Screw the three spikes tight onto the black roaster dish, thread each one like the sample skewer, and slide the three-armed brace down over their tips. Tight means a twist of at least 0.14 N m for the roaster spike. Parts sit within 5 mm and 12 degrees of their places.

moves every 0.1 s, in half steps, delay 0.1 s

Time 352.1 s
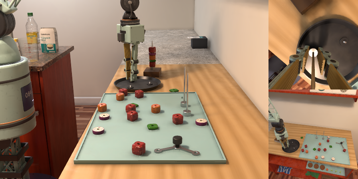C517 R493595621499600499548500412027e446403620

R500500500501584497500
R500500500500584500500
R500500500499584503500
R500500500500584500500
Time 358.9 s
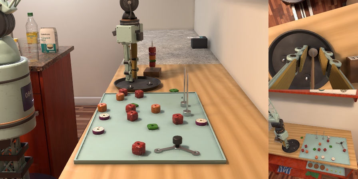C517 R493595621500600499546500589032e446403620

hold
hold
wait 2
R500500500500534500500
R500500500500570500500
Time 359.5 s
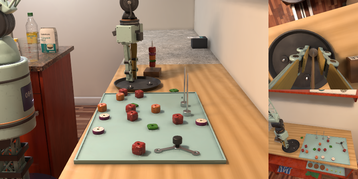C517 R493595621500600499546500589027e446403620

R500500500500584500500
R500500500502584499500
R500500500502584499500
R500500500500582500500
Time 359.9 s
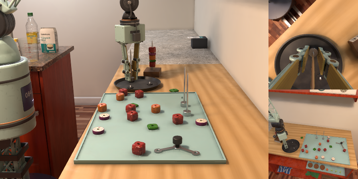C517 R493595621500600500586500551027e446403619

R500500500498582501500
R500500500500584500500
R500500500502584499500
R500500500502584499500
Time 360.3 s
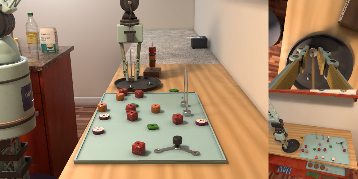C517 R493595621500600499600500493027e446403620

R500500500498582501500
R500500500498582501500
R500500500500584500500
R500500500502584499500
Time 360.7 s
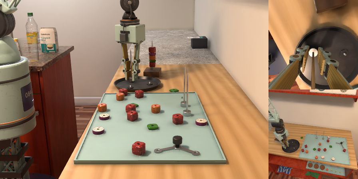C517 R493595621499600499578500437027e446403620

R500500500500584500500
R500500500500584500500
R500500500500584500500
R500500500500584500500
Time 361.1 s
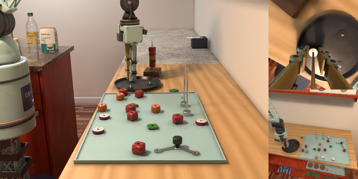C517 R493595621499600500527500404027e446403619

R500500500500584500500
R500500500500582500500
R500500500499582498500
R500500500500584500500
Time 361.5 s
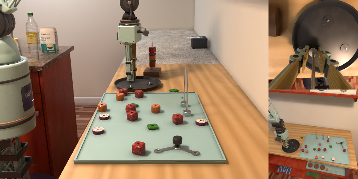C517 R493595621500600500467500406027e446403619

R500500500501584502500
R500500500500584500500
R500500500499584498500
R500500500499582498500
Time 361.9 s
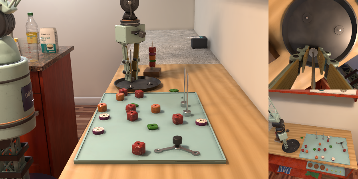C517 R493595621499600500418500442027e446403619

R500500500501582502500
R500500500503584501500
R500500500500584500500
R500500500497584499500
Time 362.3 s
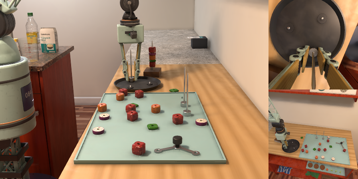C517 R493595621500600501400500500027e446403619

R500500500500582500500
R500500500502582499500
R500500500502584499500
R500500500498584501500
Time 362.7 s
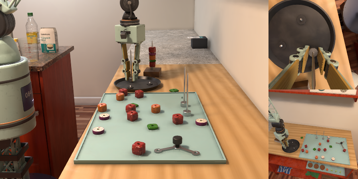C517 R493595621500600501418500557027e446403619

R500500500498584501500
R500500500500584500510
R500500500501562497500
R500500500499530498500
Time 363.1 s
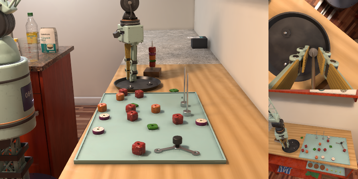C517 R493595621499600500466500594027e446403619

hold
hold
R500500500500476500500
R500500500500444500500
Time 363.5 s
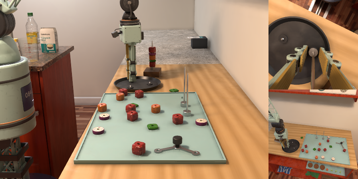C517 R493595621500600500479500598037e446403619

R500500500500422500500
R500500500501416502500
R500500500501416502500
R500502500500418500500
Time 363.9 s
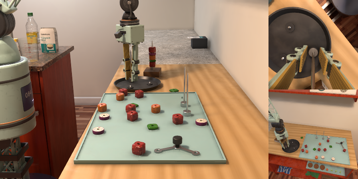C517 R493595621500600500435500576037e446403619

R500500500500418500500
R500500500500416500500
R500500500500416500500
R500500500500416500500
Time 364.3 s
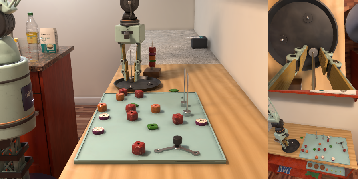C517 R493596621500600500403500525037e446403619

R500500500500416500500
R500500500500418500500
R500500500500418500500
R500500500501416502500
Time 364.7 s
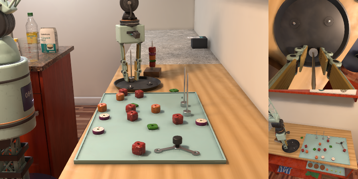C517 R493596621500600500406500465037e446403619

R500500500501416502500
R500500500500418500500
R500500500500418500500
R500500500500416500500
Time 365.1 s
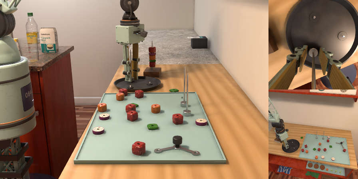C517 R493596621500600500444500417037e446403619

R500500500500416500500
R500500500500418500500
R500500500500418500500
R500500500500416500500
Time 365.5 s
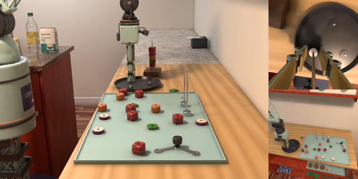C517 R493596621500600500502500400037e446403619

R500500500500416500500
R500500500500418500500
R500500500500418500500
R500498500500416500500
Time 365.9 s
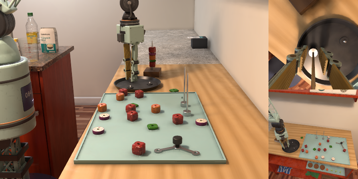C517 R494596621500600500559500419037e446403619

R500500500500416500500
R500500500500416500500
R500500500500418500500
R500500500500418500500
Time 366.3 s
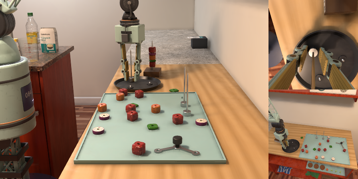C517 R493596621500600500595500468037e446403619

R500500500500416500500
R500500500500416500500
R500500500500418500500
R500500500500418500500
